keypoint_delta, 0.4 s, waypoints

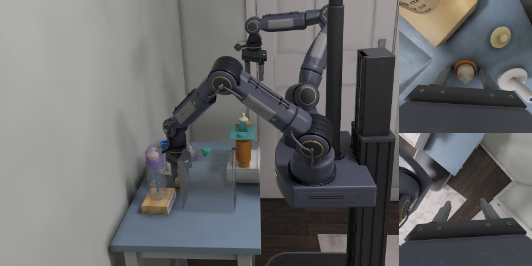R 210 491 1812, 0 100 0, -61 0 79, 70. L -123 754 1375, 0 100 0, -55 0 84, 68. Base. Camera 1571, -3 38 92, 100 7 0

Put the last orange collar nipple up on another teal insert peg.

R500500500 L499502500 B500500500
